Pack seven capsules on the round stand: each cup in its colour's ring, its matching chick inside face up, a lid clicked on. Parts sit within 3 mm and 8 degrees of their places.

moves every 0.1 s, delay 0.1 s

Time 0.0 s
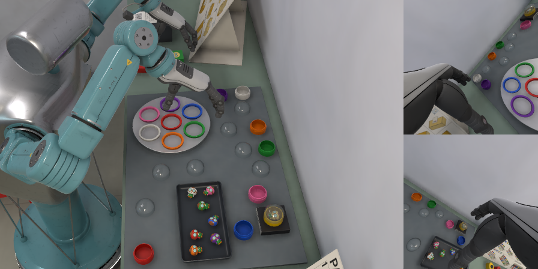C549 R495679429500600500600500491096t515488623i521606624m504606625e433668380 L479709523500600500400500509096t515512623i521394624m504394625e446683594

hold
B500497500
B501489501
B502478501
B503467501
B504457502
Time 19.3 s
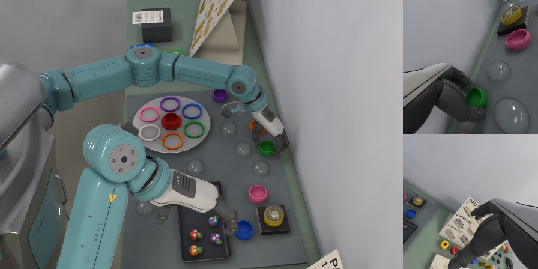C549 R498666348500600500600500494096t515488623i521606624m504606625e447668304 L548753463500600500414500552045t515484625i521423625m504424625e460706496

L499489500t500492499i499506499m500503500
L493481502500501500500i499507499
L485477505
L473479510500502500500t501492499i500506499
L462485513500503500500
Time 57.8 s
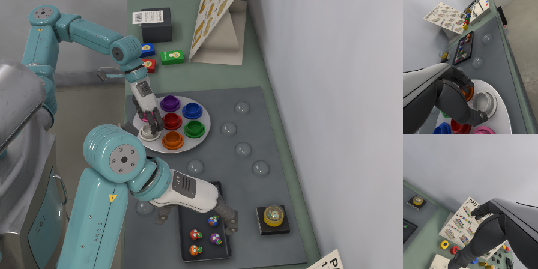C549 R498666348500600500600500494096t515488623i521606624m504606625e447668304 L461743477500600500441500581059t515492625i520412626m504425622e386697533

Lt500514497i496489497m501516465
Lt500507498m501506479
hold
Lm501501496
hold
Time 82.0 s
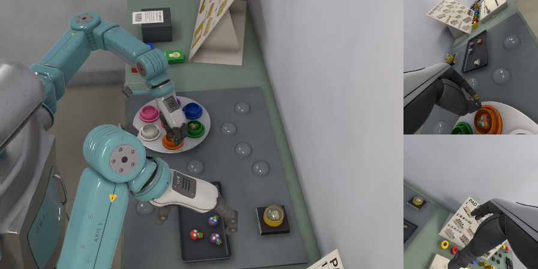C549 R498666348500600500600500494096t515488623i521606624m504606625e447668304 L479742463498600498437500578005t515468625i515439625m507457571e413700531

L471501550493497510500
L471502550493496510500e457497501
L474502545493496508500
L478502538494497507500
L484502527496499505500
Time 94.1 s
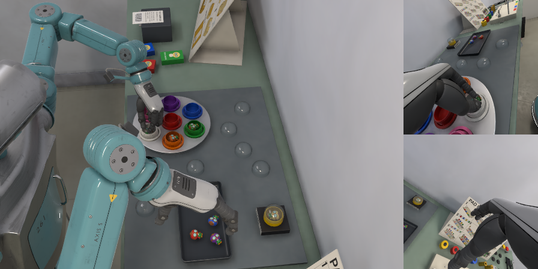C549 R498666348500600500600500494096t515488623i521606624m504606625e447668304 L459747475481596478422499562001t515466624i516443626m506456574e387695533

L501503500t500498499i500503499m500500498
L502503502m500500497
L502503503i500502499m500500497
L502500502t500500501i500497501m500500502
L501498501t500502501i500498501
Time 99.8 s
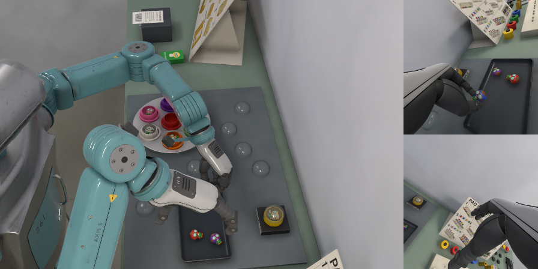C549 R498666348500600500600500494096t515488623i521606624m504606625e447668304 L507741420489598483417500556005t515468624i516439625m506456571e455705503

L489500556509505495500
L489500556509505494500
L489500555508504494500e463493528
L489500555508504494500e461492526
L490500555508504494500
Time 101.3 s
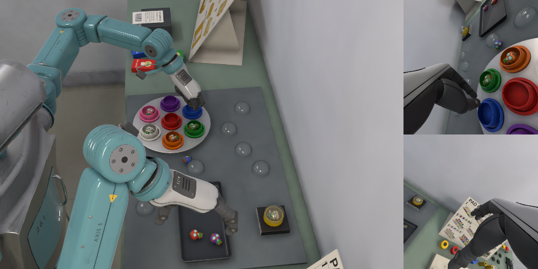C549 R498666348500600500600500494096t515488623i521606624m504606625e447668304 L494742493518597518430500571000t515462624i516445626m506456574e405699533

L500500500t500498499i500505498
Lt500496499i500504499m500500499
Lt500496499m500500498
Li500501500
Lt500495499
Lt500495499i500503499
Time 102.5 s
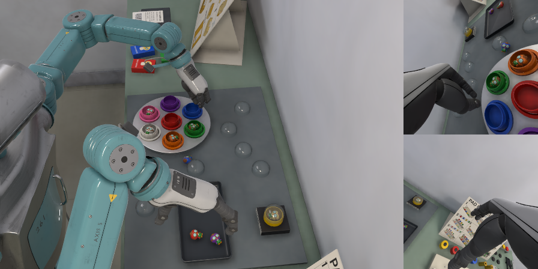C549 R498666348500600500600500494096t515488623i521606624m504606625e447668304 L499738493511599510429500571003t515466625i516440626m506456573e412700531

L518491501493500507500
L510496501496500504500
hold
hold
hold
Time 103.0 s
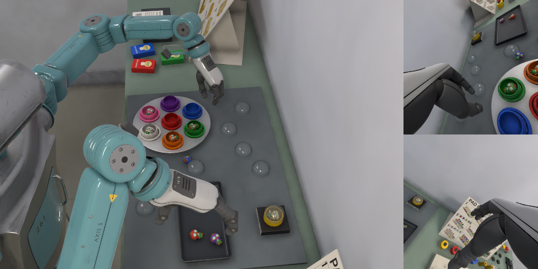C549 R498666348500600500600500494096t515488623i521606624m504606625e447668304 L506734494500600499430500571014t515473625i516433626m506456574e424701528

L498502495t500493500i500506500
L495505488500499500500
L491508478501498500500t500493500i500507500
L487511468501497500500t500497499i500504499
L484512458500497500500t500496499i500505499m500500499
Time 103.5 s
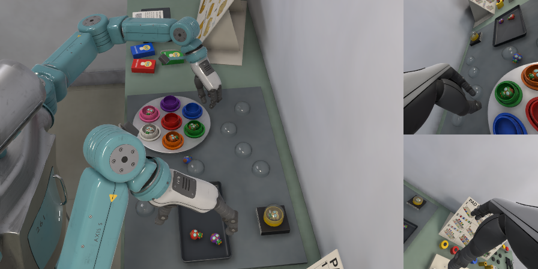C549 R498666348500600500600500494096t515488623i521606624m504606625e447668304 L505736490500600500429500570006t515468625i516438626m506456574e422701528

L482512453500497500500t500498499i500503499m500501500
L480511451500496500500t500498499i500503499m500500499
L480512451499496500500t500499500m500500498
L482513455499497500500i500501500m500500497e512502495
L485514462499497500500e513502494
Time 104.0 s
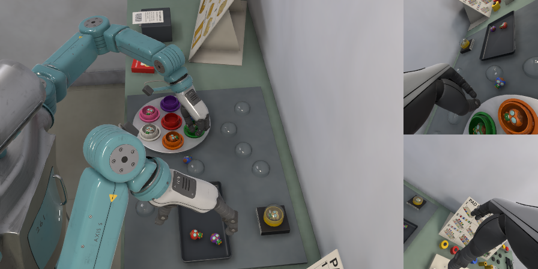C549 R498666348500600500600500494096t515488623i521606624m504606625e447668304 L494742465500600501424500565000t515463624i516444624m506456573e423703528

L490514473
L493514483500499500500t500501501i500498501m500500503
L497513492500499500500m500500502
L499511498m500500502
L500508501m500500501
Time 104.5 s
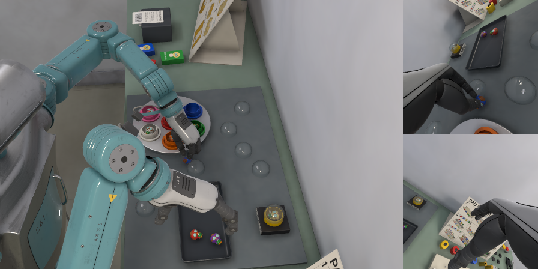C549 R498666348500600500600500494096t515488623i521606624m504606625e447668304 L489750452500600501422500563000t515464625i516443626m506457573e428705526

L500505501t500499500
L501504502
L503503503
L504503505
L505503506t500500499
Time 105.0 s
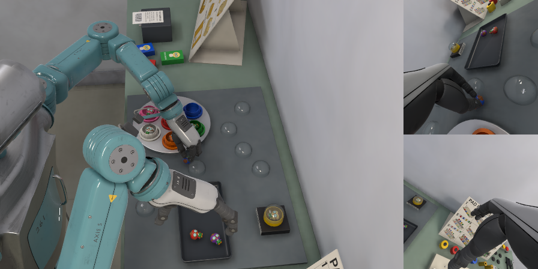C549 R498666348500600500600500494096t515488623i521606624m504606625e447668304 L490751452501600500422501562000t515464625i516442626m506457574e428705525

L504502505i499501499
Li499502499
L501499501
L500496500
L500492500t500498500i500502500m500500499
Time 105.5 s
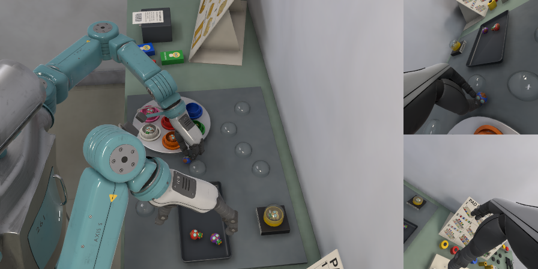C549 R498666348500600500600500494096t515488623i521606624m504606625e447668304 L492752453500600500422500562000t515464624i516443625m506457574e428705526

L500489500m500500498
L500485500m500500497
L500483500t500501500i500498500m500500501
L500488500
hold
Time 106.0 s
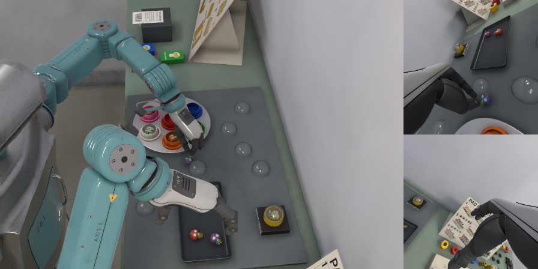C549 R498666348500600500600500494096t515488623i521606624m504606625e447668304 L492745453501600500422500562000t515463624i516444625m506456572e428704526

hold
hold
L501501500497496502500t500506500i499495500
L501502501494492504500
L501503502492489506500
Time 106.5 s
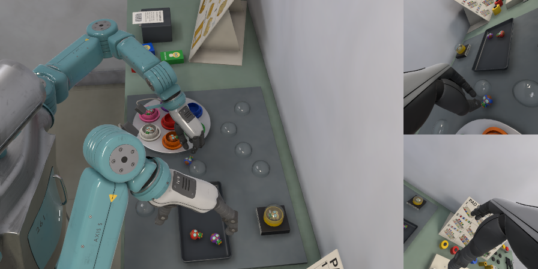C549 R498666348500600500600500494096t515488623i521606624m504606625e447668304 L492745453499600498420500559003t515466624i516440625m506456574e428704526

L501504503490487506500
L501504503489485506500i500499500
L501504503489485505500
L501503502490487504500
L500503502492490503500
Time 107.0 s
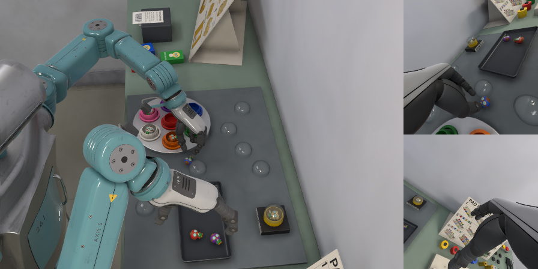C549 R498666348500600500600500494096t515488623i521606624m504606625e447668304 L492746454491597478407500538008t515469624i515438625m507456574e425704527

L500502501496495502500
hold
L500500500500500500500
hold
L500501500
L500509500
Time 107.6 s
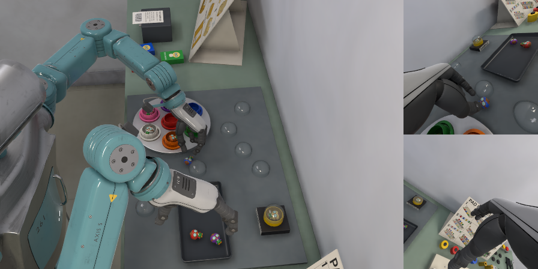C549 R498666348500600500600500494096t515488623i521606624m504606625e447668304 L492747454491596472405500531008t515470624i515438625m507456574e423705528

L500517500
L500520500
L500517500
L500510500
hold
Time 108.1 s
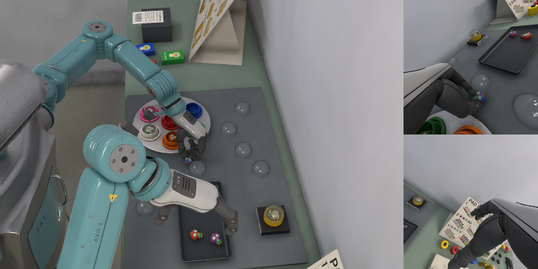C549 R498666348500600500600500494096t515488623i521606624m504606625e447668304 L492754454491596472405500532008t515470624i515438625m507456574e423706528

hold
Lt500498500i500502500
Lt500496500i500504500
hold
Lt500498499i500502499
L500501500t500499499m500500498
hold
Li500501500m500500497
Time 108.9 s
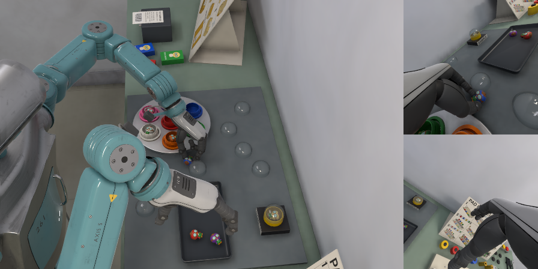C549 R498666348500600500600500494096t515488623i521606624m504606625e447668304 L492755454491596472405500531006t515469624i515439625m507456573e422707528

hold
hold
L500494500
L500487500
L500478500
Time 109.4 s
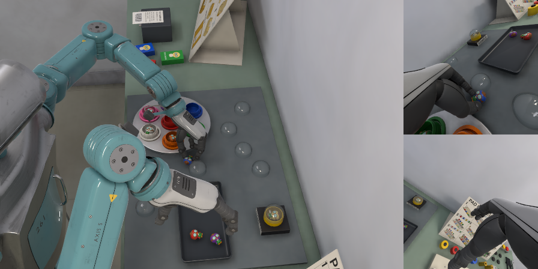C549 R498666348500600500600500494096t515488623i521606624m504606625e447668304 L492754454491596472405500531006t515469624i515439625m507456571e423706528

L500472501
L500475507502501500500i500502499m500500499
L500482515506501498500
L500490527510502497500t500498500
L500496537514503495500
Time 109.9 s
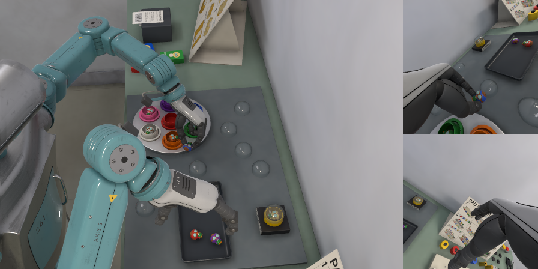C549 R498666348500600500600500494096t515488623i521606624m504606625e447668304 L492742459492597478405500533006t515469624i515439625m507456570e422703528

L500500543516503495500i500501500
L500500544516502494500
L500500544516502494500
L500500544516503494500
L500501544516503494500
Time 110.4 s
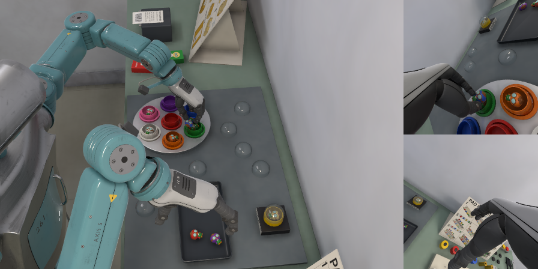C549 R498666348500600500600500494096t515488623i521606624m504606625e447668304 L492742482502600506407500537006t515469624i515439625m507456570e412701531

L500501541516502494500
L500502532512502495500
L500503521508502497500
L500503510504501498500
hold
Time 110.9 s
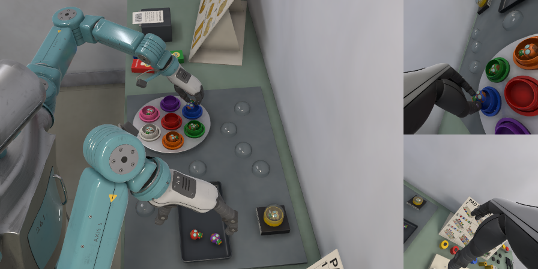C549 R498666348500600500600500494096t515488623i521606624m504606625e447668304 L493743500511596526409500541006t515469624i515439625m507456570e403698533

L499500500
hold
L500501500
L500505499500499500500
L500510499
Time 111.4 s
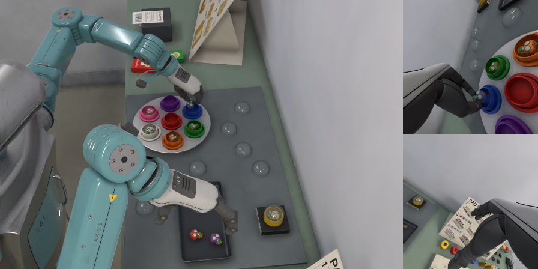C549 R498666348500600500600500494096t515488623i521606624m504606625e447668304 L493743500512596527409500541006t515469624i515439625m507456570e402698533

L500510499
L500508499
Lt500499500i500501500
L500501500t500501500i500499500
Lt500502500i500499500
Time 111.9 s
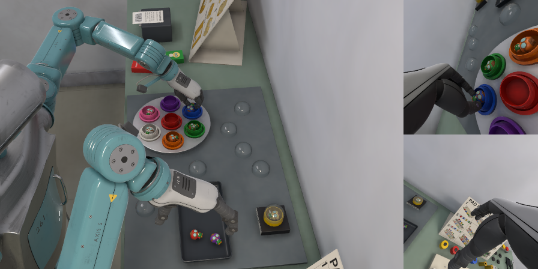C549 R498666348500600500600500494096t515488623i521606624m504606625e447668304 L493747500512596527408500540006t515469624i515438625m507456570e403699533

Lt500502500i500498500
hold
hold
hold
L501499501t500498500i500503500m500500504
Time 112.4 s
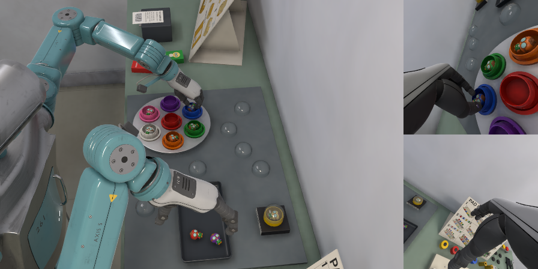C549 R498666348500600500600500494096t515488623i521606624m504606625e447668304 L493747500512596527408500540009t515470624i515437625m507456570e402699533

L501499502t500496500i500505500
L501500503i500505500
L501500504t500496500i501505500
L502501504t500496500
L501502503
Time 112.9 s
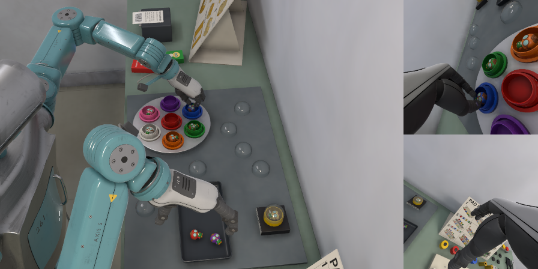C549 R498666348500600500600500494096t515488623i521606624m504606625e447668304 L493747501512596527408500540001t515465624i516442626m507456574e402698533

L500503501t500499500i500503499m500500499
L499502499t500499500i500501500m499500500
L499501497i500503499
L499501496t500499500m500500499
L499500497m500500498
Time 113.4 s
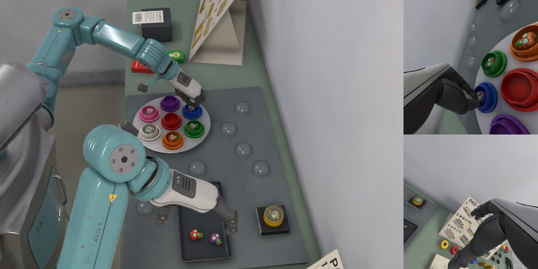C549 R498666348500600500600500494096t515488623i521606624m504606625e447668304 L493748501512596527408500540000t515463624i516445625m506456574e402699533

L499498498i500501500m500500499
L500497500t500502500i499497500m500500501
L500496500t500507500i499491500
L500495499m500500502
L501493492499503500500
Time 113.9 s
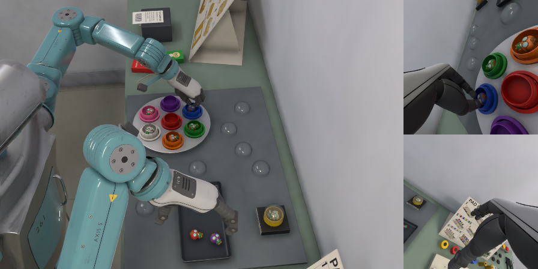C549 R498666348500600500600500494096t515488623i521606624m504606625e447668304 L493746500512596527408500540003t515467624i516441625m506456574e402699533

L502492482497506501500
L502493468495511503500
L503495456494515504500
L504497450493517504500
L504499448493517505500e532503493
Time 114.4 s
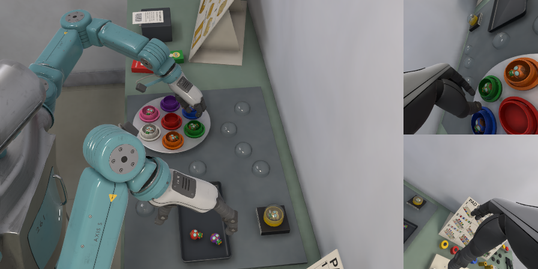C549 R498666348500600500600500494096t515488623i521606624m504606625e447668304 L494743485512598518417500556008t515470624i516437625m506456575e409700532

L504500448493518506500e536503489
L504499448494518505500e538504486
L503502448494518506500
L504502448494517506500
L505503447495517507500
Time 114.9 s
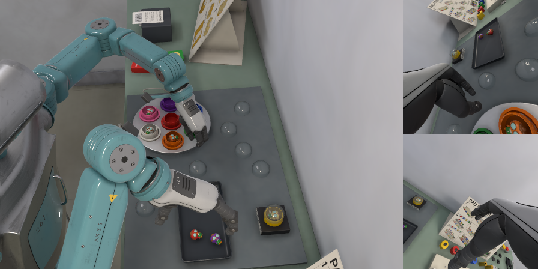C549 R498666348500600500600500494096t515488623i521606624m504606625e447668304 L495743459506600505437500578008t515470624i516437625m506456575e427703526

L505503447496518507500
L505503447496518507500
L505503447496517508500e539505463
L504503447496517508500e538504458
L504503447497518508500
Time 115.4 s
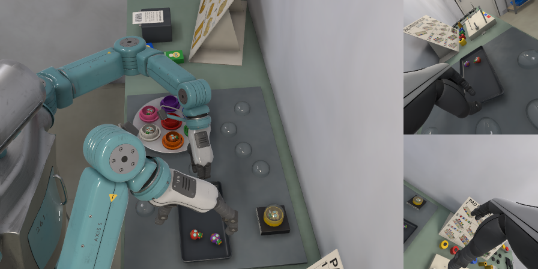C549 R498666348500600500600500494096t515488623i521606624m504606625e447668304 L498745428490600497468500595008t515470624i516437625m506456575e449707510

L505505447498518508500
L505504446499517508500
L504503447499517508500
L504503449499516507500
L503503460500512505500
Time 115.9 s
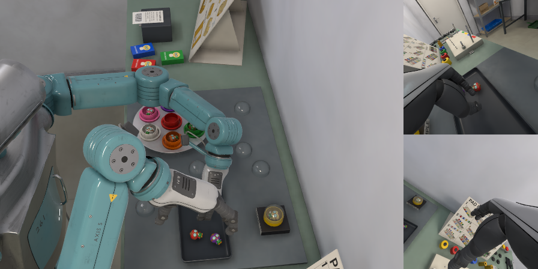C549 R498666348500600500600500494096t515488623i521606624m504606625e447668304 L499747400475597500500500600008t515470624i516437625m506456575e466710480

L502502474500508503500
L501501488500504502500
hold
hold
hold
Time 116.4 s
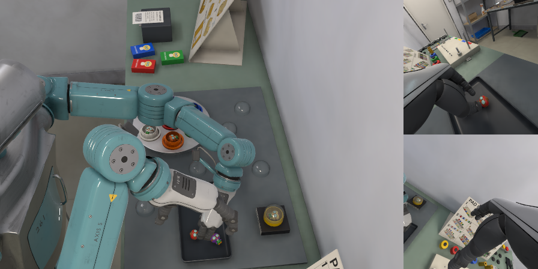C549 R498666348500600500600500494096t515488623i521606624m504606625e447668304 L500747391470595503511500599008t515470624i516437625m506456575e470710462

hold
L500508500e500500501
L500515500500501499500
L500517500500502499500
L500514500
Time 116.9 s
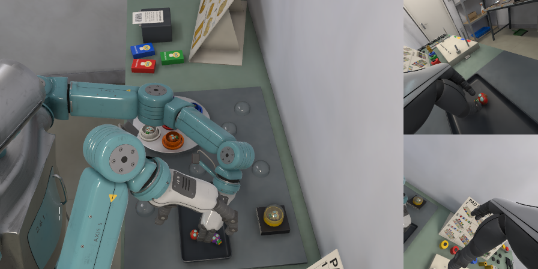C549 R498666348500600500600500494096t515488623i521606624m504606625e447668304 L500751391471596503511500599008t515470624i516437625m506456575e470710463

L500508500
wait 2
Lt500495500i500503500
hold
L500501500
Lt500498499i500501499m500500499
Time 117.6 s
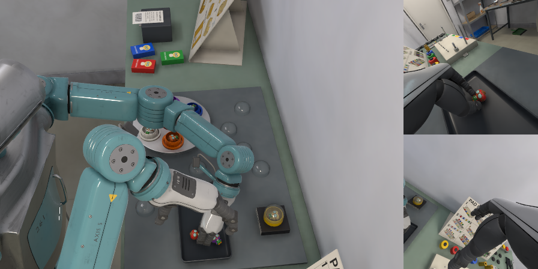C549 R498666348500600500600500494096t515488623i521606624m504606625e447668304 L500754391471596503512500599006t515468625i515438625m506456575e469712462

L500502500m500500497
hold
Li500502500m500500497
hold
hold
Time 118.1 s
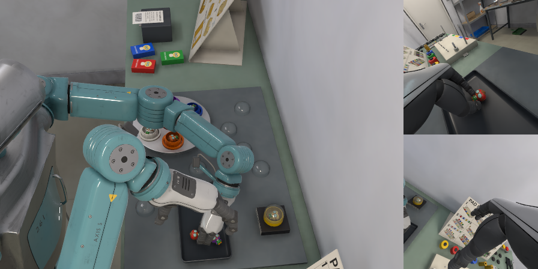C549 R498666348500600500600500494096t515488623i521606624m504606625e447668304 L500754391471596504512500599006t515468624i515438625m506456572e469712462

L500495500
L500489500
L500480500
L499475501
L498477508500498499500
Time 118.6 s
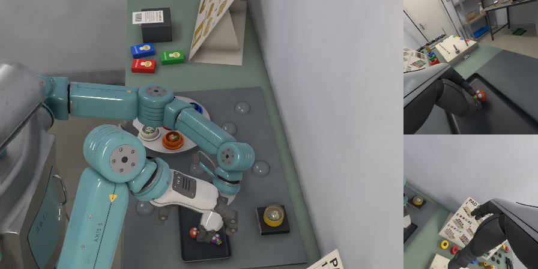C549 R498666348500600500600500494096t515488623i521606624m504606625e447668304 L500750391471596504512500599006t515468624i515438625m506456571e470710462

L496483518500496497500
L493491534500492494500e492497551
L488496546500488492500e483499567
L486499553500486492500e475500570
L486499553500487492500e469499564
